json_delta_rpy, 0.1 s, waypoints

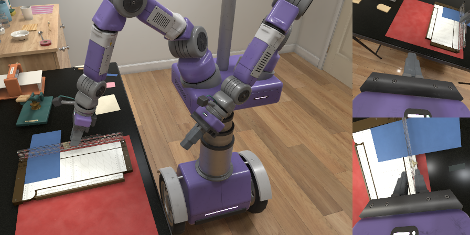R 130 -620 72, 0 -41 -91, -100 1 0, 22. L 349 -284 151, 16 -74 -65, -98 -17 -5, 0. Camera 1003 -517 762, -77 24 -59, 29 96 1

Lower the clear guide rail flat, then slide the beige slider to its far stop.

{"right": {"position": {"x": 11.0, "y": 1.9, "z": -5.0}, "rotation": {"roll": -0.1, "pitch": -0.1, "yaw": 0.6}}, "left": {"position": {"x": 0.0, "y": 0.1, "z": 1.4}, "rotation": {"roll": -0.4, "pitch": -0.4, "yaw": 0.0}}}
